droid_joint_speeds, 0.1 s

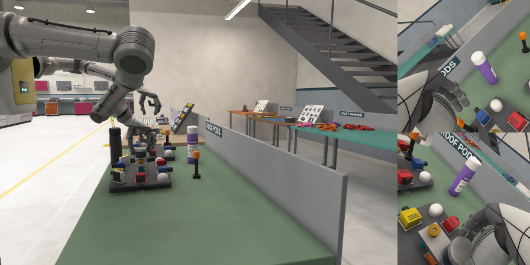R joints 83 29 -110 124 27 -75 119, 504 50 124, 0 0 -100, 97 24 0, 52, tips 13 15 134, 27 83 135, 7 84 136, -11 45 64. L joints 50 92 -62 124 66 -42 37, 586 391 259, 0 0 -100, -94 35 0, 45, tips 14 -20 134, 26 -81 136, 7 -82 136, -11 -43 71. Torso joints 764. Base. Camera 422 -1014 349, 30 94 -15, 95 -30 -1

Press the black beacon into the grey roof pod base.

[0.28, 0.16, 0.15, 0.22, 0.31, -0.01, -0.06, 0.45, 0.000, 0.000, 0.000, 0.000, 0.000, 0.000, 0.000, 0.000, 0.000, 0.000, -0.007, 0.016, -0.01, 0.00, 0.00, 0.00, -0.02, 0.01, 0.01, 0.57, 0.000, 0.000, 0.000, 0.000, 0.000, 0.000, 0.000, 0.000, 0.000, 0.000, 0.000, 0.000, 0.006, 0.000, 0.000, 0.00]
